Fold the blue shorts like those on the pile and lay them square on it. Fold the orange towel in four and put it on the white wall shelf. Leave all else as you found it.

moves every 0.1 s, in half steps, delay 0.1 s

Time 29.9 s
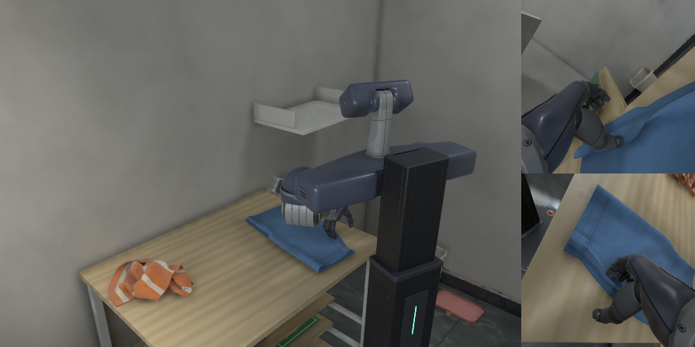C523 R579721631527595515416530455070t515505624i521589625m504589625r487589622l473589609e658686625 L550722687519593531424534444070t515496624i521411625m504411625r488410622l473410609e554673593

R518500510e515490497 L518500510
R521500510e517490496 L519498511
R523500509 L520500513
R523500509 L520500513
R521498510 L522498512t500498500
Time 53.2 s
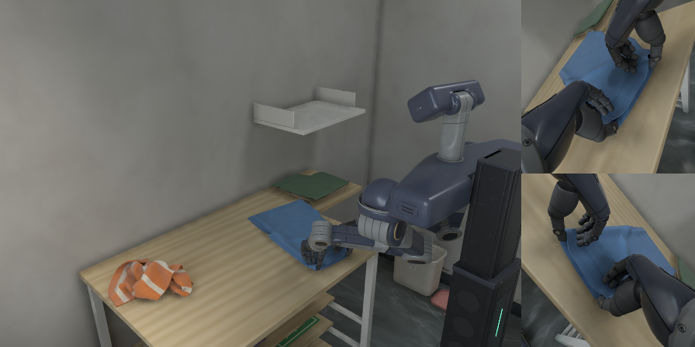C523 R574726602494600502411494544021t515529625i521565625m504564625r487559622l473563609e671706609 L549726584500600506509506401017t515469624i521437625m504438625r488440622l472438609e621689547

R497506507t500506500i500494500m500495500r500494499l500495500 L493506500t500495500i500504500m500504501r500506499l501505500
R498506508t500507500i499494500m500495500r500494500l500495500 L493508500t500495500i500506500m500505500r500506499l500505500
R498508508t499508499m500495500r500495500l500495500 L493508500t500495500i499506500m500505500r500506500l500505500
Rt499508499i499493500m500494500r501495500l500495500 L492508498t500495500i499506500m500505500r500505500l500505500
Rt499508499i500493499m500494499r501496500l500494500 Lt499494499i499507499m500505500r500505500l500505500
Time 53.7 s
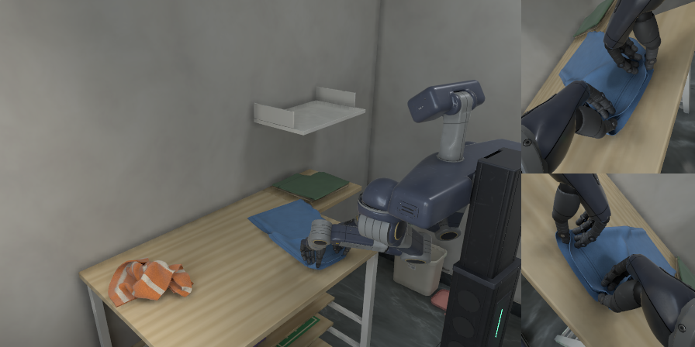C523 R573726603494600502410494544010t516534625i521559626m504558626r487550622l472556609e670706609 L548726585500600506509506401005t516464625i521444626m504444625r487448622l472445609e621689548

Ri500492499m500494499l500494500 Lt499493500i500507499m500505500l500505500
Rt500511496i499492497m500496498r500500499l500498500 Lt499493499i500508498m500501499
Rt502527488i498483493m500492496r500500499l501499500 Lt499494499i500504499m500502499
R502510503t504540478i497475488m501488494l501499500 Lt501480492i498512495m500507497
Rt504540477i497473487m501487494r500499500 Lt503466483i497520491m500511496
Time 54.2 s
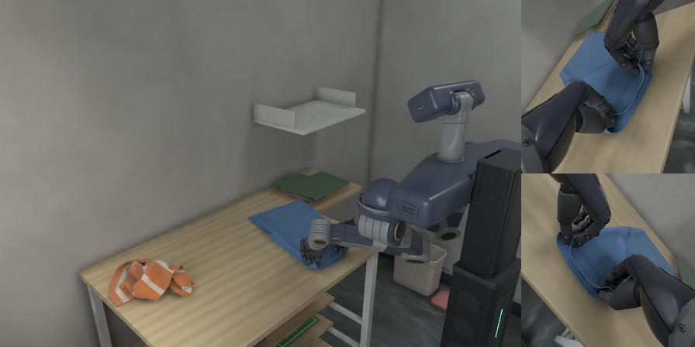C523 R573726603494600502411493544000t517541624i522557626m504555625r488548621l472550610e670706609 L548726585500600506509506401000t516461626i522447627m504445625r487452622l472451609e620689548

Lt505457474i497526487m501514494
Rt504537478
hold
Lt504461476
hold
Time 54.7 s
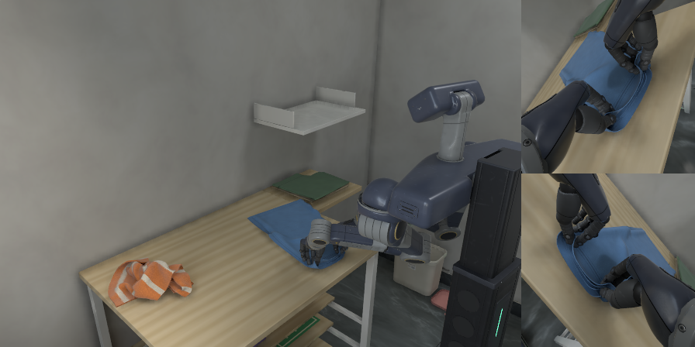C523 R573726603494600502411494544000t517543623i522557627m503554625r488547621l473549610e670706609 L548726585500600506509506401000t516456624i522447626m507447626r488453622l472451609e620689548

hold
R501494504e492494513 L496494498
R499480506e483490521 L493480500
R496466508 L492468505
R492458510 L494460509
R490456511i496472487 L492454513
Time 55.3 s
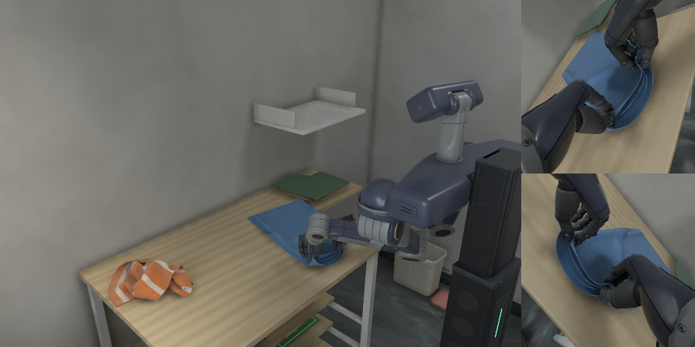C523 R572719605495600502411495545000t517544623i523557627m503554625r488547621l473549610e665704614 L546720587500600505509505401000t516456624i522447626m507447626r488453622l472451609e618688551

R487454516 L488452518e479482533
R482452524t504537478 L484452523e476476540
R480450528 L480452528e471476540
R478450531m501488494 L476452533e467476541
R475450535 L474452534e466472539
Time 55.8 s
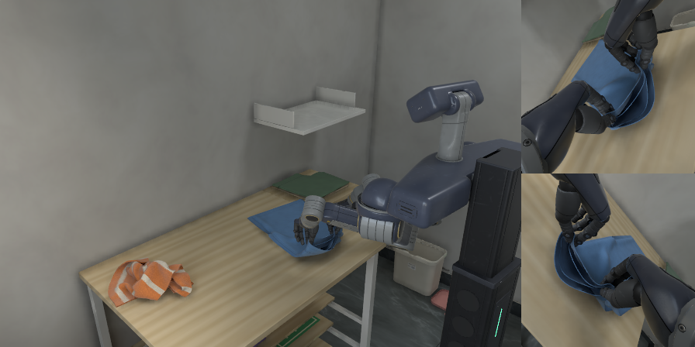C523 R567707612496600502411495545000t517544624i522556627m503554625r488547621l473549610e656696623 L541707594500600505509505401000t516456624i522447626m507447626r488453622l472451609e611682561

R475452538i496472487m502487494 L475452535e468470538
R475452538 L474450536e466468536
R473452539t504538477i496471487 L470452539e465466535
R471452540 L471454540e466464532
R471456543 L471456543e467466529
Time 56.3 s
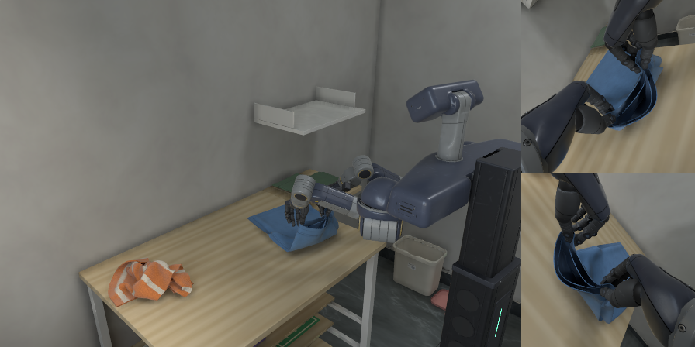C523 R559694623496600502411495544000t517543624i523556627m504552626r488547621l473549610e648685631 L534694605500600505509505401000t516456624i522447626m507447626r488453622l472451609e602673571

R471458543i496471486m501487493 L471458543e464466526
R471462543 L468462542e465468523
R471466543 L468466542e465470520
R471470543 L470470541e466472518
R470474541 L470474541e467474515
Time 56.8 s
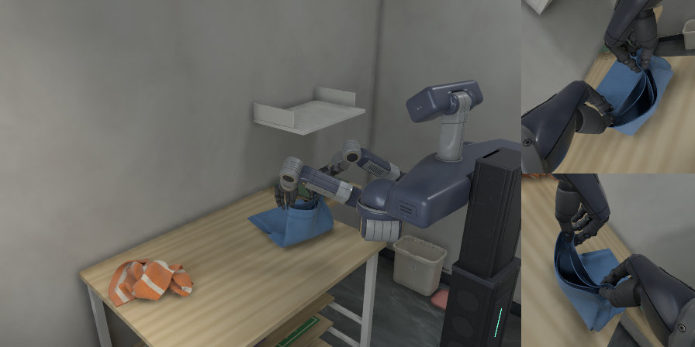C523 R551684636496600502410495544000t519543624i523556627m508553626r488547621l473549610e641676636 L525684617500600505509505401000t516456624i522447626m507447626r488453622l472451609e593664577

R471476540 L471476540e467476512
R473478539 L473478539e469474511
R475480538 L475482535
R477484534 L476484533
R478488529 L478488529
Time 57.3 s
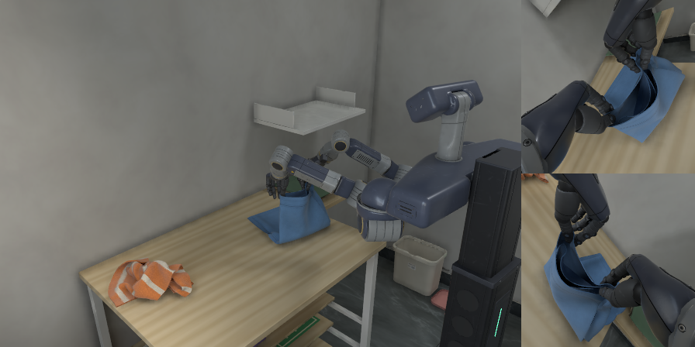C523 R543679647496600502410495544000t519543624i523556627m508553626r488547621l473549610e636668637 L518679628500600505509505401000t516456624i522447626m507448626r488453622l472451609e584658580

R482490524 L482490524
R490494514 L490494514
hold
hold
hold
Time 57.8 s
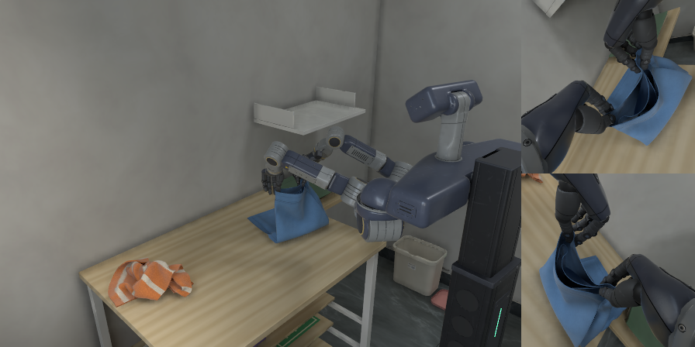C523 R540678651496600502411495544000t519543624i523556627m508553626r488547621l473549610e634666637 L515678632500600505509505401000t516456624i522447626m507448626r488453622l472451609e581656580

hold
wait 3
L501500494
hold
hold
hold
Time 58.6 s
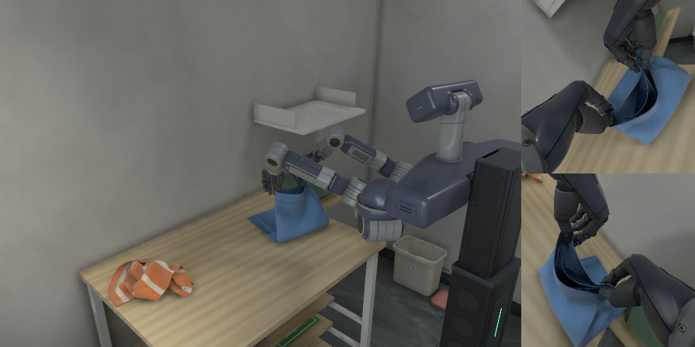C523 R540678651496600502411495544000t519543624i523556627m508553626r488547621l473549610e634666637 L515678632500600505509505401000t516456624i522447626m507448626r488453622l472451609e581656580

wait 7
R502498496
R504498495 L502498496 B501501499
R507498496 L506498494 B503502499
R508498495 L509498492 B505503499
R509498492 L509500492 B506503499
R512498490 L512500490 B507504498
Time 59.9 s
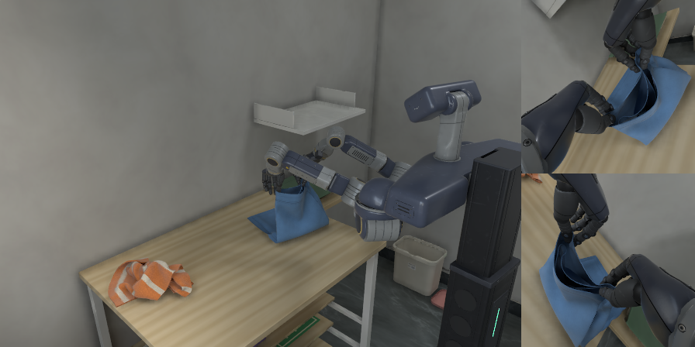C523 R541678651495600502411495545000t519543624i523556627m508553626r488547621l473549610e634667638 L515678632500600505509505401000t516456624i522447626m507448626r488453622l472451609e581657581

R516498487 L516498487500498500500 B508505497
R517498486500498500500 L517498486 B509506497
R517500486 L519500485 B510507497
R519500485 L520500482 B511507497
R521498484 L520498482500498500500 B512507496
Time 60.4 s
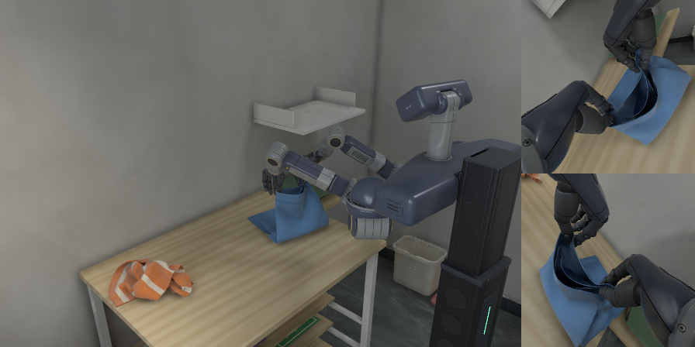C523 R541678650495600502411495545000t519543624i523556627m508553626r488547621l473549610e632670640 L515678632500600505509505401000t516456624i522447626m507448626r488453622l472451609e581659582

R521498484500498500500e517504503 L522498483e524502496 B512508496
R523498485 L524498482 B513508496
R524498482 L525498479500498500500 B513508496
R523498480500498500500 L525500479 B514509496
R524498482 L526500481 B514509496
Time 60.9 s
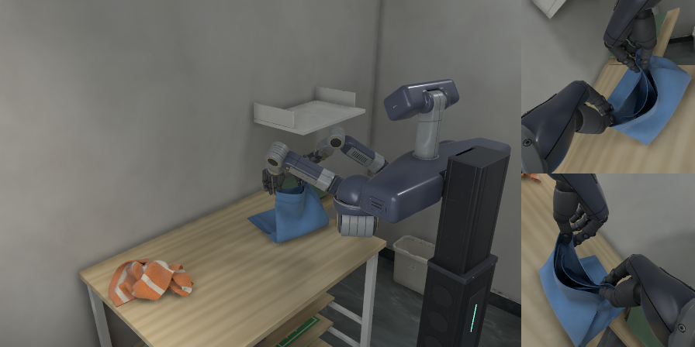C523 R541678651495600502411494545000t519543624i523556627m508553626r488547621l473549610e631672643 L516678632500600505509505401000t516456624i522447626m507448626r488453622l472451609e580661584

R524498482499498498500 L526498481500498500500 B514509496
R524498482 L523498480 B513509496
R524498482500498500500 L526498481 B513508496
R524498482 L523498480 B513508496
R522498483502498499500 L522498483500498500500e519502492 B513508496
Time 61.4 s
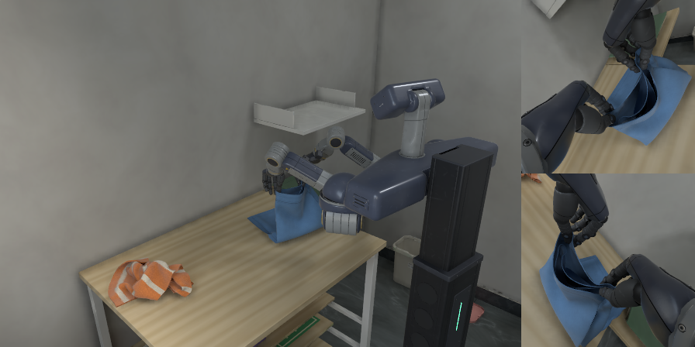C523 R541678650495600502411495545000t519543624i523556627m508553626r488547621l473549610e628675645 L516678632499600506509506401000t516456624i522447626m507448626r488453622l472451609e579664585

R521500484 L522500483e521500491 B512508496
R519500485500498500500 L520500482 B511507497
R517498486 L518498483 B510506497
R517496486500498500500 L517498486500498500500 B510506497
R517498489 L516498487 B509505497
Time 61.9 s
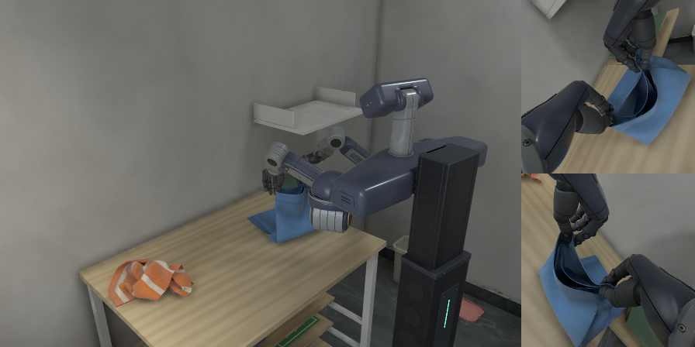C523 R541678651495600503411495545000t519543624i523556627m508553626r488547621l473549610e626677647 L516678632500600506509506401000t516456624i522447626m507448626r488453622l472451609e579665586

R511498491 L512498490 B507504498
R508498490 L509498492 B505504499
R509498492 L508498490 B504503499
R506498491 L506498491 B503502499
B502501499
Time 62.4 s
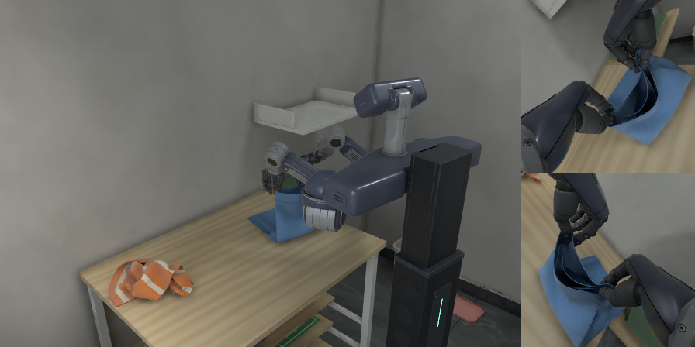C523 R541677650495600503411495545000t519543624i523556627m508553626r488547621l473549610e625678648 L516678632500600506509506401000t516456624i522447626m507448626r488453622l472451609e578666586

hold
hold
hold
hold
hold
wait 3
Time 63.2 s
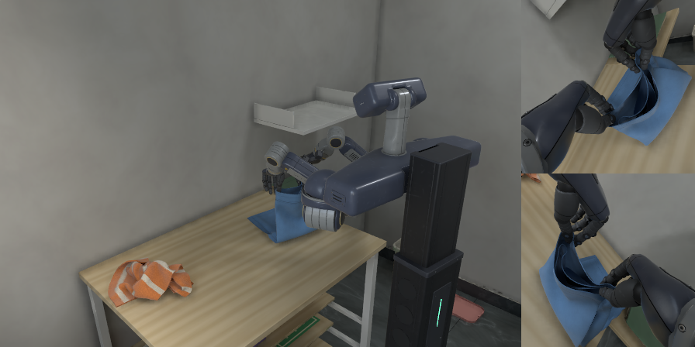C523 R541678651495600502411495545000t519543624i523556627m508553626r488547621l473549610e625678648 L516678632500600505508505401000t516456624i522447626m507448626r488453622l472451609e578666586

R494502509501500502500 L491502508
R488506522502500503500 L483506518503500501500
R485510532502500503500 L476510525506500501500
R484514537502500503500 L474514529506500501500
R480516539503500505500 L470516531506498501500
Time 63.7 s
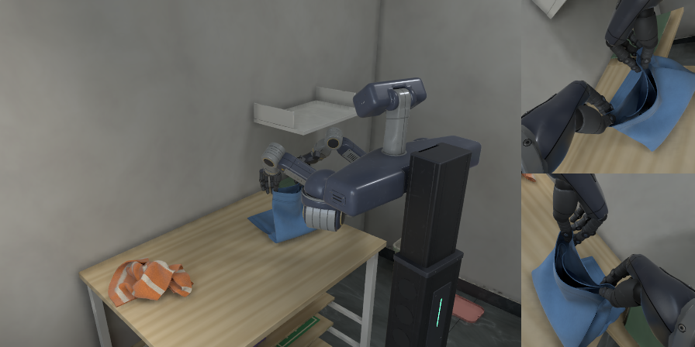C523 R538680657493600503411492545000t519543624i523556627m508553626r488547621l473549610e625679647 L511680638499600508508508401000t516456624i522447626m507448626r488453622l472451609e574666587

R480518542503500505500 L469518533507498500500
R480522542503500505500 L465522535507498500500e478500510
R478524543504500507500 L464526536506498501500
R477530546 L465530537506500501500
R476534547505500504500 L464534536507500503500
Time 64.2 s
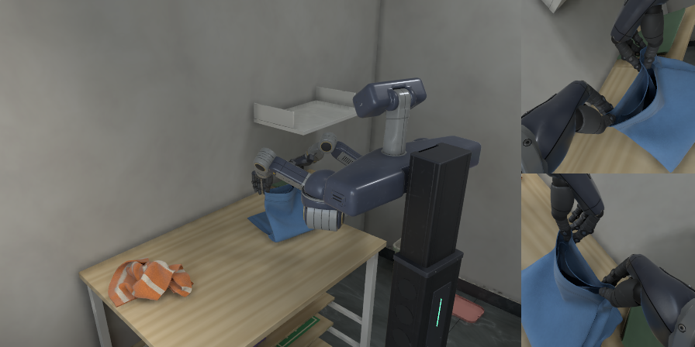C523 R531687669488599505411487545000t519543624i523556627m508553626r488547621l473549610e625682646 L504687650500599513509513401000t516456624i522446627m507448626r488453622l472451609e568667589

R475538545506500506500e497506495 L463538534507498503500
R476540544 L464540533507498503500
R478540543503502505500 L465542535507498503500
R478540543503502505500 L464542533506498501500e467506505
R480540542 L465542530e466502506
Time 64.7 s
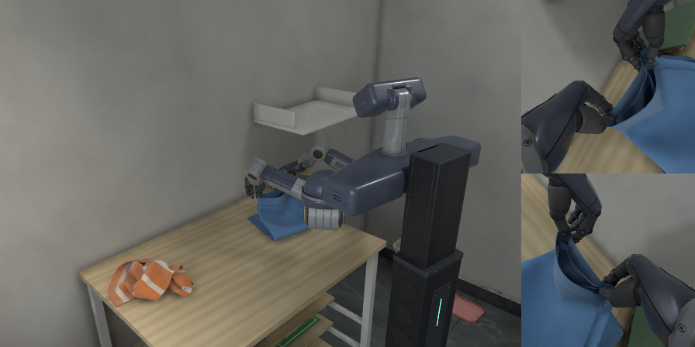C523 R523698680483598507412482544000t519543624i523556627m508553626r488547621l473549610e623684644 L496698661499598518509518402000t516456624i522446627m507448626r488453622l472451609e560670590

R479540540 L467540529e464502507
R481538536 L470540527
R483536535502500499500 L472536526
R486532533 L472534523499500503500
R486530530 L474532519
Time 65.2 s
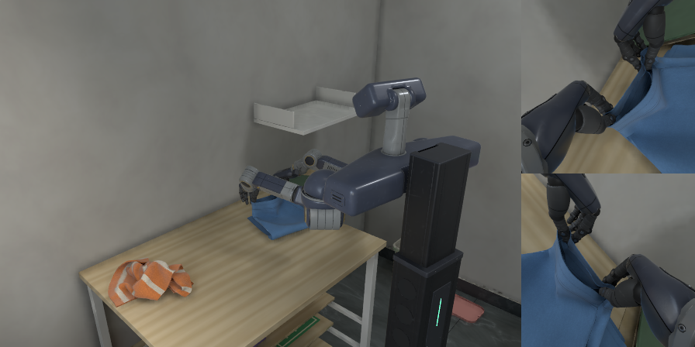C523 R517709689483598507412482544000t519543624i523556627m508553626r488547621l473549610e617683644 L489709670499598518509518402000t516456624i522446627m507448626r488453622l472451609e552671591

R489526527 L477528515
R493522522502502499500 L479522512498498501500
R497512514 L486510504
L491500497
R507496503502500499500
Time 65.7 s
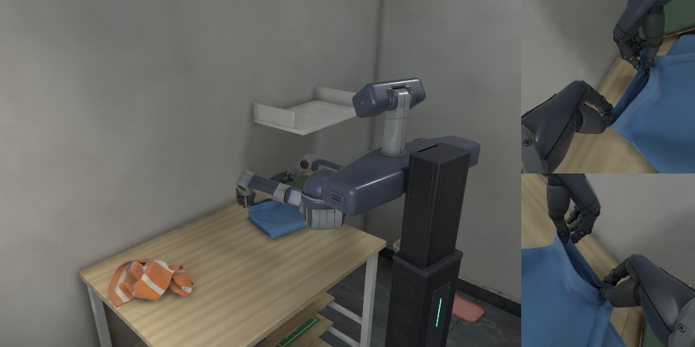C523 R514714694484598507412482544000t519543624i523556627m508553626r488547621l473549610e614682644 L487714674499599517509517402000t516456624i522446627m507448626r488453622l472451609e547671592

L493498493
hold
hold
R498506508501500497500 L488504500
R494514513 L487512509498500501500
R489518517499502496500 L484520513497500502500
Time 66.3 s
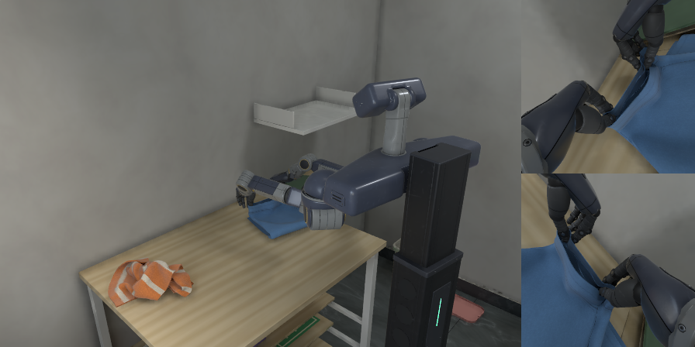C523 R513715694485599507412483544000t519543624i523556627m508553626r488547621l473549610e612681644 L486715675499599517509517402000t516456624i522447626m507448626r488453622l472451609e545671592

R488522518499502496500 L485524514496498501500
R488524518499500496500 L485526514496498501500
R489524517498500494500 L487524513494500502500
R492522513498500494500 L488522510494500502500
R494518509 L490520507496500501500
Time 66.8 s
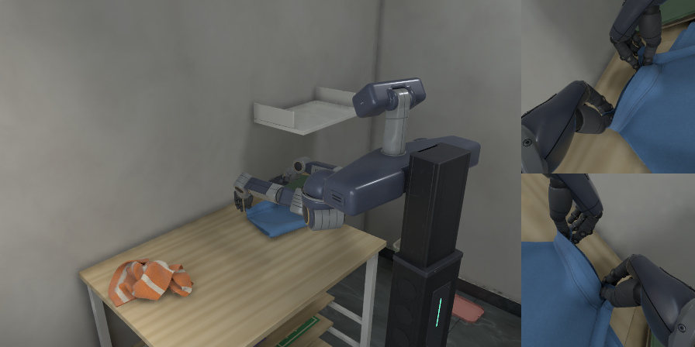C523 R510722699489599505411488545000t519543624i523556627m508553626r488547621l473549610e604676643 L483722680499599512509512401000t516456624i522447626m507448626r488453622l472451609e536669592

R498510504501500497500 L492510503
R501502502 L496502498
L497498495
hold
hold
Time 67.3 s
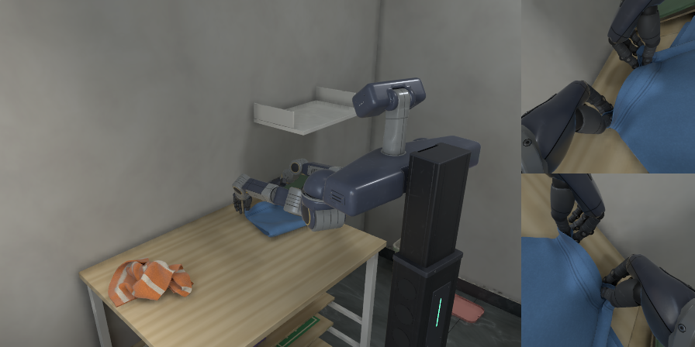C523 R509724700491599504411490545000t519543624i523556627m508553626r488547621l473549610e602675643 L483724681500599511509511401000t516456624i522447626m507448626r488453622l472451609e533669592

Rt501532482i497477489m497490493r499503501l499503500 Lt504470483i497521491m498508495r500497500l499497500
R501498502501500502500t498509494i498495497m497501497r500508500l498511501 L496498498501500502500t501492495i499504497m498497498r500492500l498489501
R499498503t496486500i499510498m497514499r499519501l498519501 L494498499t499515501i499487500m498487500r499482500l498480501
R499498503501500502500t497479501i500514499m498516499r500516500l500520500 L496498501501500502500t499521501i499483499m498487500r500478501l501481500
R498498504t496476502i500514498m498516500r501510499l501513499 L496498501t499524501i498483498m498483501r500485500
R497498502501500502500t497481500i500509499m499508500r501508499l501507499 L497498502503500501500t499519500i499491499m499491500r501492500l502494499
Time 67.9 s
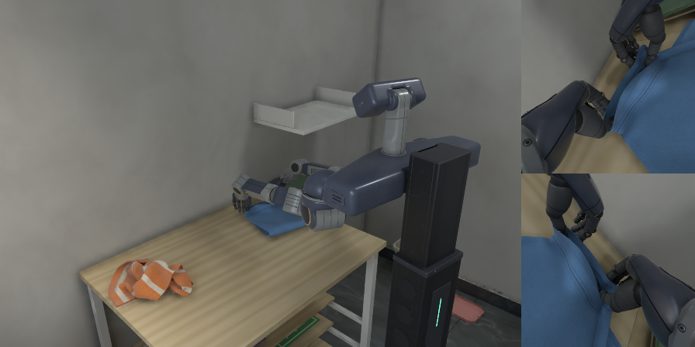C523 R509724701490599505411489545021t516531624i521567626m505567625r487564622l471568610e601675643 L482724682499599511509511401019t516469624i521434626m504436625r487433622l471431610e532668592

R499498503t497486499i500501499m500502500r500506500l501503499 L496498501t499513499i500497500
R499498503501500502500i500499500 L497498502t499509499i501501500r500499500l500498500
R497496502t500503500i500501500m501500500r500499500l501498500 L495496503503500501500t499505499m500501500
R495496503501500502500t502518499i500497500m500498500l500497500 L495498503t499501500i500501500
R495498503t503531494i499490498m500495498 L495498503t499498500
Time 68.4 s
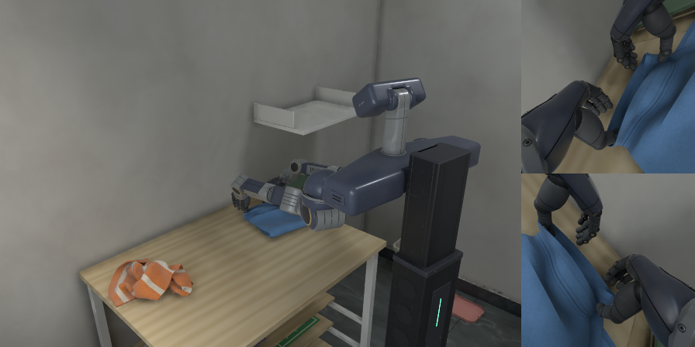C523 R507724703489599505411487545039t514518623i521572625m504571625r488570621l473572609e599673642 L480724684499599513509513401041t515485623i521430625m504429625r488429622l472427609e529668591

R496498505502500503500t504539487i499483496m500491497r500499500 L496498505t499496501
R496496505t499492502i500502501m500501501r500501500l500502500 L496496505504500499500t499495501
R496498508502500503500r500503500l500503500 L493496504t499495501
R494498509502500503500 L493498507506500501500t499494501
R494496509502500503500 L491496508506500501500t499495500
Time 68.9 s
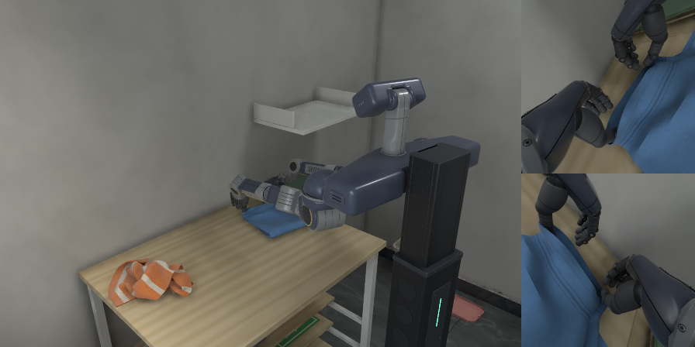C523 R506724706486599507412485545025t515529623i521569625m504569625r488570621l472572609e595670642 L478724686499599515509515402036t515481624i521430625m504430625r488429622l472427610e524666591

R495494511502500503500 L491496508506500501500t499495500
R495494511503500505500 L491494508
R496494508503500505500 L495496503503500501500t499497500
R499494503502500503500 L498496497503500501500
R503494501502500503500
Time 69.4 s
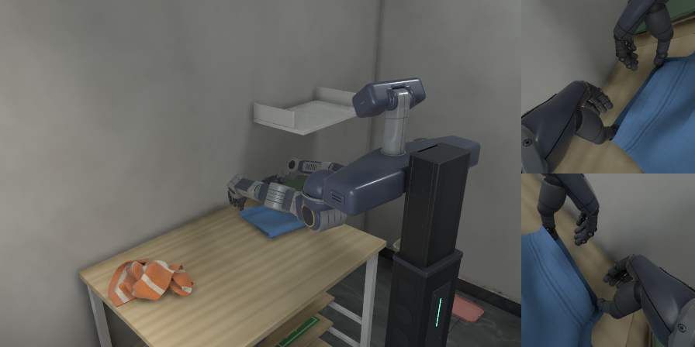C523 R503724709482598509412480544032t515523624i521570626m504570626r488571621l472573609e589665640 L476724689498598519509519402031t515475625i521430625m504430625r488429622l472427610e516662589

hold
Lt499501499
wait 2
Lt500501500
hold
Lt500501500
hold
Lt500501500
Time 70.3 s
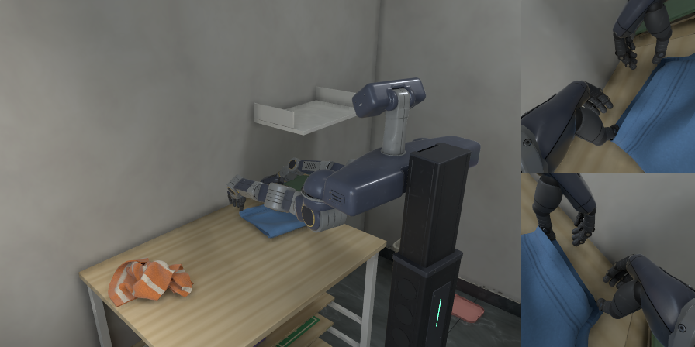C523 R503723710481598509413479544032t515523624i521570626m504570626r488571621l472573609e589665640 L476724689498598519509519402032t515477624i521430625m504430625r488429622l472427610e516663589

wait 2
R506482494501500502500t500495500i500505500m500505500r500505500l500505500 L504480492507500500500t500508500i500494500m500493500r500493500l500493500
R507468493503500505500t500487500i500513500m500514500r500513500l500513500 L506462491512500500500t500512500i500491500m500491500r500491500l500491500
R509462492505500508500t501479500i500521500m500521500r500516501l500520498 L510456489513500501500
R511462491504500509500r500516500 L507456488513500501500t500504500e544496512
R508464490504500509500r500510500e533514510 L507464486510502501500e533494510
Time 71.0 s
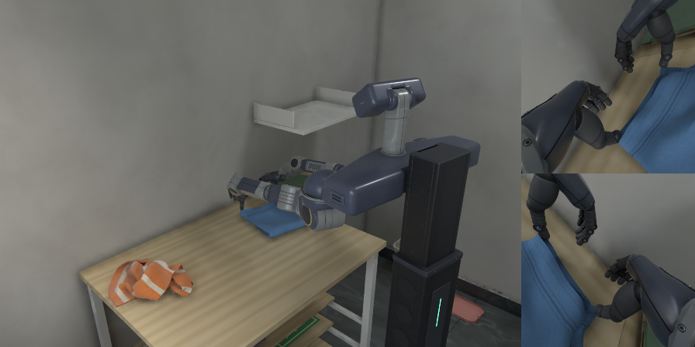C523 R504716709476596512414473543069t515506625i521589626m504589626r488587622l472591608e598672643 L477715688498596528509528405051t515488624i521421625m504421625r487421622l472418610e530665592

R506470487504500507500t500496500 L505468482t500498500
R506474480503496501500 L506472472500502500500
R504474473501494497500 L505472461497502499500
R501476461501494497500 L505474446497504499500
R499478451502494496500 L503474436496504501500
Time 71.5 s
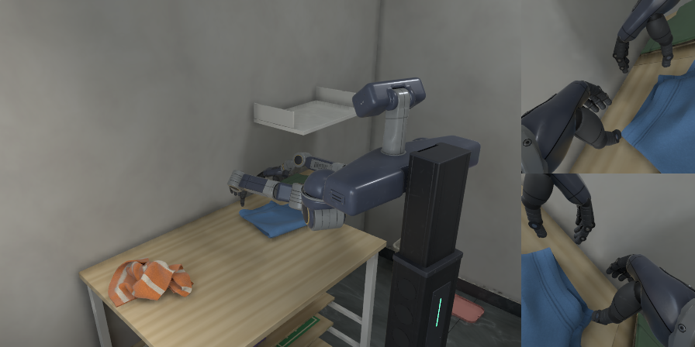C523 R505709704474596514413471540076t515501625i521592626m504592626r488592622l472593607e605675645 L478708680498596529507529405050t515486624i521421625m504421625r487420622l472418610e539666594

R496478443501494494500 L502478427496504501500
R493478435499494496500 L502480420496504501500e528506499
R493482431499494496500 L502484415496504498500
R491486427501494494500 L502488412496504498500
R489490428502492496500 L502492415494504499500
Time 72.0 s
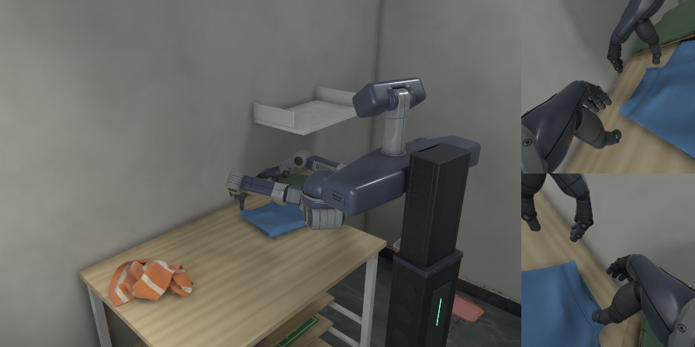C523 R503704687478597513410475535076t515501625i521592626m504592626r488592622l472593607e608679644 L479703658499596527503527404050t515486624i521421625m504421625r487420622l472418610e548669593

R488492431499492496500 L502496420493504500500
R489496436500492493500 L504500426493506500500e501508497
R488498438501492490500 L503500428492508498500e496504498
R488500441501492490500 L503500428492506498500e493506497
R487498444501492490500 L502500427491506501500
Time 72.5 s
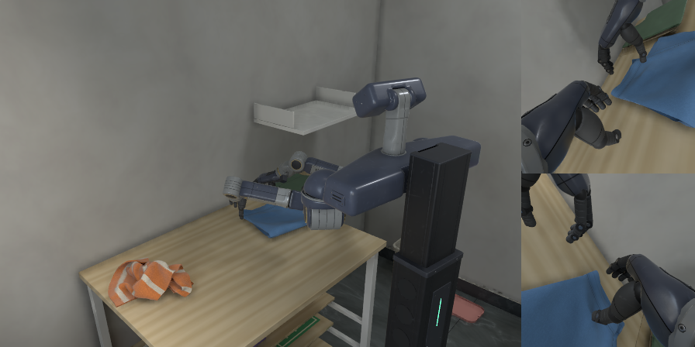C523 R500704670484598513406481528076t515501625i521592626m504592626r488592622l472593607e606680642 L480702638500598521498521402050t515486624i521421625m504421625r487420622l472418610e549672591

R489498443501492490500e481488500 L504502430491506501500
R487498444502490489500 L503500431493506500500
R487500444501492490500 L504502433492506498500
R487500447502492492500 L505502435492506498500
R486500449502492492500 L504502437493506500500e488508496
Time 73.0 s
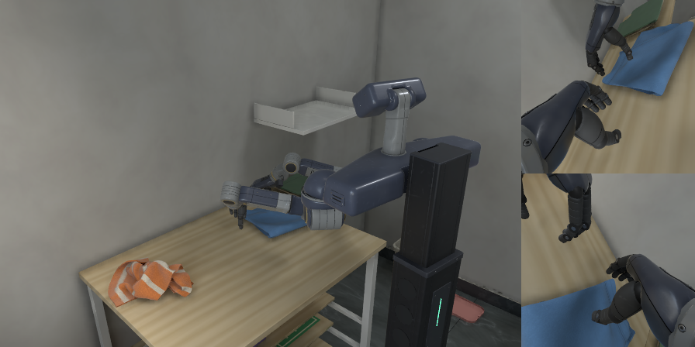C523 R496704655492599513403490520076t515501625i521592626m504592626r488592622l472593607e601677641 L481703619501599514493514401050t515486624i521421625m504421625r487420622l472418610e547676589

R487500451501492490500 L504502440493506500500e486508497
R488500453500494493500 L505504442493504500500e484510494
R488500456500494493500 L503504446496504501500
R488500460500494493500 L503504450496504501500
R490502463501494494500 L504504455494504499500e486506497
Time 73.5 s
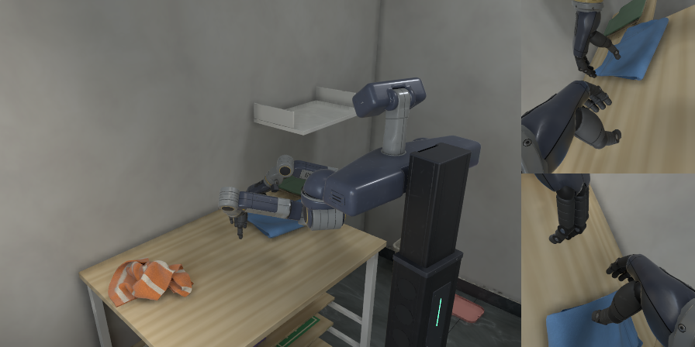C523 R493704643499599513401497514076t515501625i521592626m504592626r488592622l472593607e594675639 L481704604501600509488509401050t515486624i521421625m504421625r487420622l472418610e544679587

R490502466501496494500 L502502460494504499500e493476514
R491500472501496494500 L504502466496504501500e495456522
R496500483 L504502481e498470516
L503500493e499490506
hold
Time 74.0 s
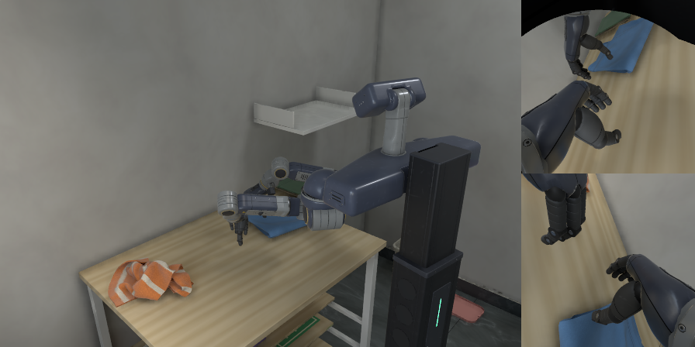C523 R491705637502599514401501511076t515501625i521592626m504592626r488592622l472593607e590674637 L482705597501600506486506401050t515486624i521421625m504421625r487420622l472418610e543674591

L502498499
hold
hold
hold
R503498501 L503498501
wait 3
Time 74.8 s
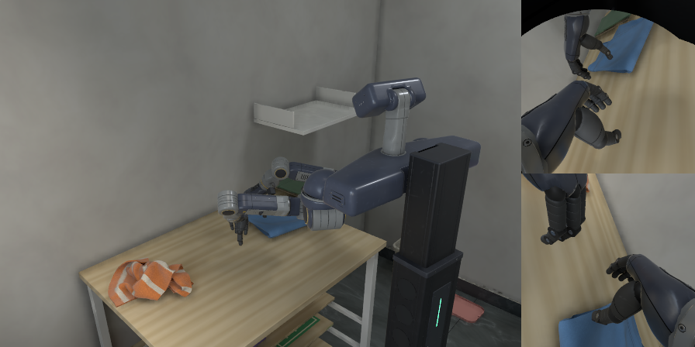C523 R491705638502599514401501511076t515501625i521592626m504592626r488592622l472593607e591674637 L482705597501600505486506401050t515486624i521421625m504421625r487420622l472418610e543673591

B498497501
B494489505
R503498498 B487478511
B481467516
B475457520
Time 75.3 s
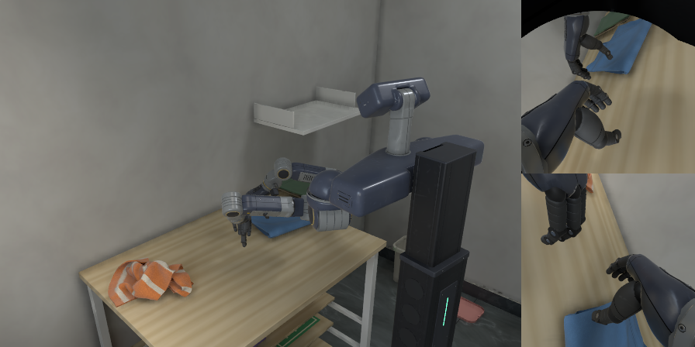C523 R497705635502599514400501508076t515501625i521592626m504592626r488592622l472593607e598674638 L489705594501600506489506401050t515486624i521421625m504421625r487420622l472418610e551673590

B472450523
L504498499 B470447525
B470447525
B471449524
B474454522
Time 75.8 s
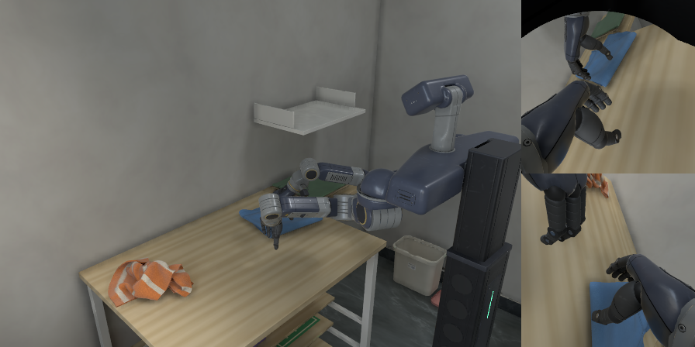C523 R521705629500599514400500499076t515501625i521592626m504592626r488592622l472593607e620674641 L518705588500600506498506400050t515486624i521421625m504421625r487420622l472418610e579673589

B479461518
B484471513
B490482508
B496493504
B499493504
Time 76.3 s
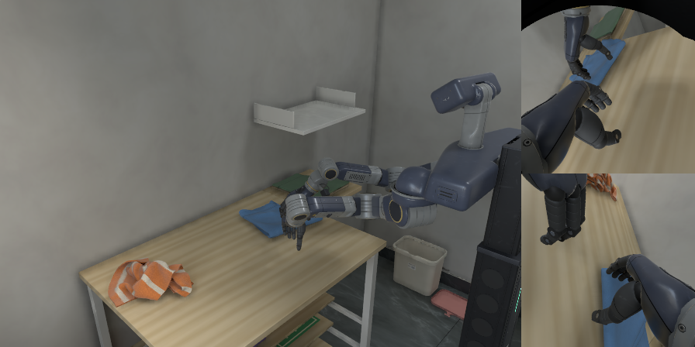C523 R534705628499599514400500494076t515501625i521592626m504592626r488592622l472593607e631674643 L532705586499600505503505400050t515486624i521421625m504421625r487420622l472418610e592674590

B499485507
B498472511
B498461515
B497451519
B497444522
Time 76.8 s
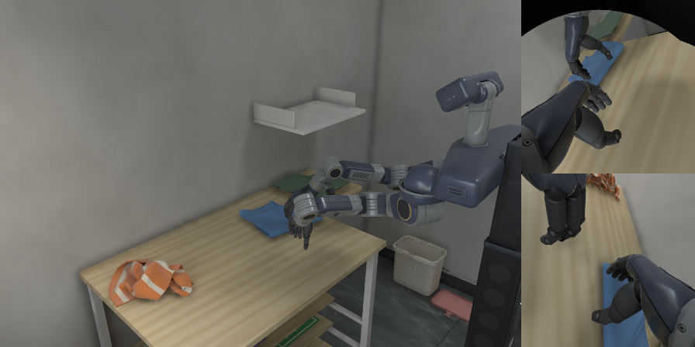C523 R542705632499599514401501490076t515501625i521592626m504592626r488592622l472593607e639674653 L542705591500600506507506400050t515486624i521421625m504421625r487420622l472418610e603673598

B497439525
B497436526
B497434527
B497435526
B497437526
